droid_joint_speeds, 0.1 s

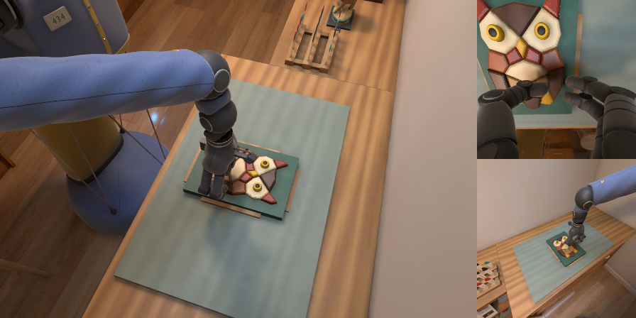R joints 119 32 -125 113 -64 15 -109, 714 -166 67, 0 0 -100, 9 -100 0, 27, tips 0 -25 158, 15 24 161, -15 23 160. Torso joints 610. Base. Camera 980 -578 893, -26 49 -83, 88 47 0

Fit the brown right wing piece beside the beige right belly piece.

[0.00, 0.00, 0.01, -0.01, -0.01, 0.02, -0.01, 0.83, 0.000, 0.000, 0.000, 0.000, 0.000, 0.000, 0.000, 0.000, 0.000, 0.000, 0.000, 0.000, 0.00]
